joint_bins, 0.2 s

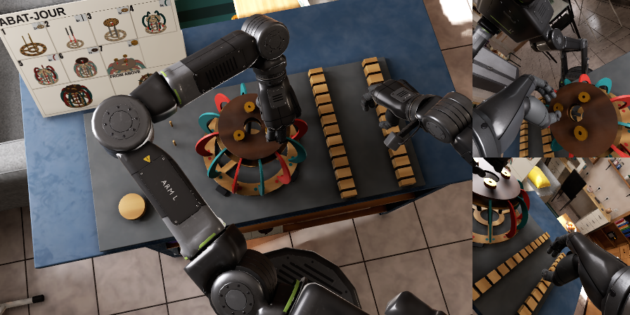R joints 92 5 -90 77 84 -54 13, 491 155 211, 0 0 -100, 47 88 0, 36, tips 15 22 124, 23 72 125, 6 72 125, -10 40 66, -21 39 60. L joints 118 70 -118 99 134 -96 -104, 336 347 237, 0 0 -100, 65 76 0, 29, tips 17 -24 124, 24 -68 125, 5 -68 125, -10 -42 57, -22 -41 52. Torso joints 321. Base. Camera 21 234 1165, 22 14 -96, 51 -86 -1

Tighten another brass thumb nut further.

128 128 128 128 128 128 128 95 128 128 128 128 128 128 128 128 128 128 128 128 128 128 128 138 156 132 138 123 122 148 95 128 128 128 128 128 128 129 128 128 128 128 131 128 128 131 128 128 128 128
